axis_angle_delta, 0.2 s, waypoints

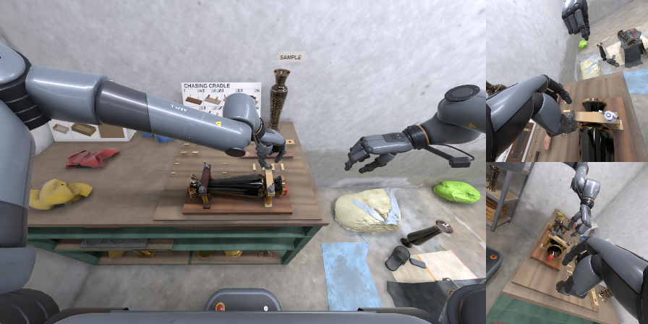R 463 -352 222, 5 24 -97, 17 95 25, 20, tips 17 21 124, 26 72 125, 6 44 75, -13 41 66. L 499 -88 213, -1 1 -100, -52 85 1, 20, tips 17 -21 124, 26 -71 125, 6 -44 75, -13 -40 67. Base. Head 0 47. Camera 129 -1 602, 68 0 -73, 0 -100 0

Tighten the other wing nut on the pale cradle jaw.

right position: 0.1 0.0 0.0; rotation: -0.93 -0.35 -0.13 0.1; gripper: 2.0; thumb: 0.0 0.0 0.0; index: 0.0 0.1 0.0; middle: 0.0 0.0 -0.1; ring: 0.0 0.0 0.0
left position: -1.9 0.3 0.0; rotation: 0.00 0.00 1.00 17.6; gripper: 1.9; thumb: 0.0 0.0 0.0; index: 0.0 -0.1 0.0; middle: 0.0 0.0 0.0; ring: 0.0 0.1 0.0
base: 0.0 0.0 0.0
